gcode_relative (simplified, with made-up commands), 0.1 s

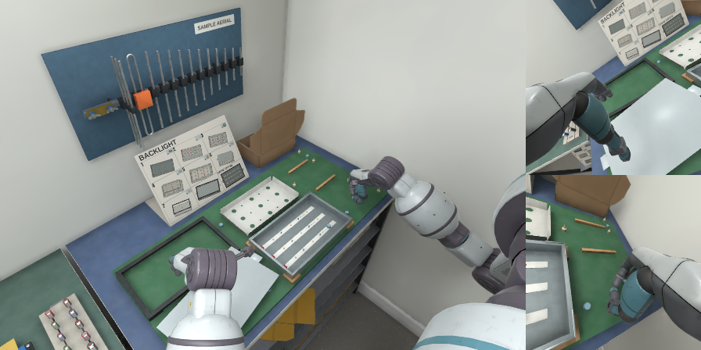R 520 -443 904, 0 1 -100, 76 -65 0, 0, tips 24 42 133, 27 72 136, 9 54 86. L 591 240 1011, 0 0 -100, -100 0 0, 119, tips 21 14 152, 30 -130 154, 6 -130 154. Base. Camera 162 448 1783, 52 -54 -65, -71 -70 1

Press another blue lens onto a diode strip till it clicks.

T1 G91 G1 X11.4 Y18.9 Z-0.3 A-0.3 B0.2 C-3.7 S0.0
T1 M100 (index) 0.0 -1.8 -1.7
